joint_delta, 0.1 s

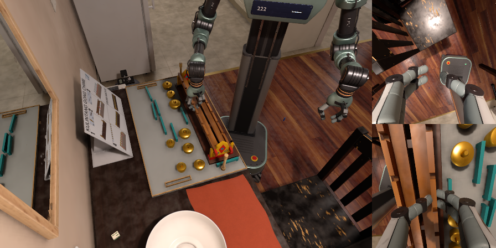R joints -24 17 113 16 -86 68, 297 -306 858, 4 0 -100, 49 -87 2, 4, tips 0 -10 145, 12 10 147, -12 11 146. L joints -12 18 124 17 -110 100, 341 300 967, 0 4 -100, 0 -100 -4, 23, tips 0 20 146, 12 -19 146, -12 -19 147. Torso joints 875. Base. Camera 1174 -163 1800, -62 -13 -77, -21 98 0

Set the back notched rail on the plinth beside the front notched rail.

R498501498500504500496t500522488i500482491m500482491 L500500500500500500501t500500500i500500500m500500500 B500500500
